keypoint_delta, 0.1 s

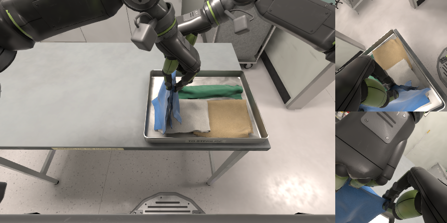R 14 297 391, -25 97 1, -97 -25 1, 0, tips 15 35 125, 23 49 125, 7 51 127, -10 43 56, -22 42 51. L 16 302 285, -22 98 0, -98 -22 1, 0, tips 13 -36 125, 17 -51 125, 6 -50 126, -10 -43 56, -22 -42 51. Base. Head 0 55. Camera 1327, 0 82 57, 100 0 0

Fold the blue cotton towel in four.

R466482500517501501516504501t504533485i495485493m497484491r500500500l501499500 L466481500517504500517501500t506468485i502515493m499515491r500500500l501501501 B500500500
